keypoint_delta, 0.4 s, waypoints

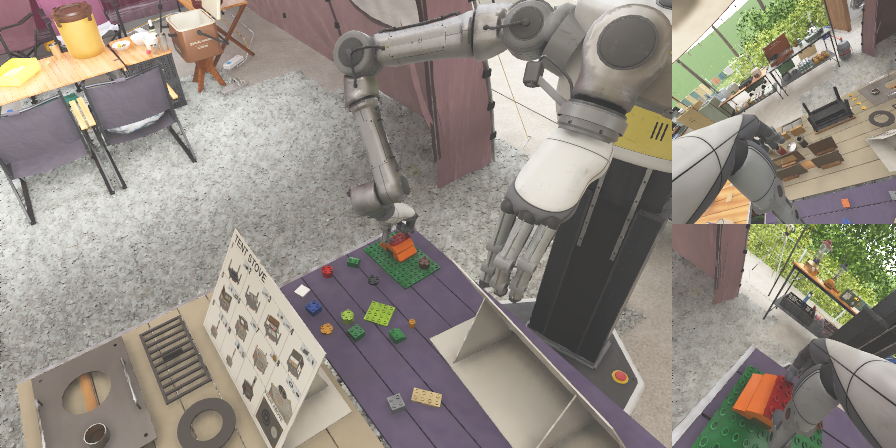R 105 996 1034, 0 100 0, 85 0 53, 29, tips 15 19 122, 17 80 123, 7 48 69, -11 45 62. L 186 434 415, 0 100 0, 68 0 73, 104, tips 9 10 133, 25 -112 135, 7 -113 135, -11 -113 131. Base. Camera 1057, -5 67 74, 100 7 0

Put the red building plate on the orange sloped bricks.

R496500502515501510489500494t500505499i501495499m500500500r500500500 L501500500499500499499500499 B500500500
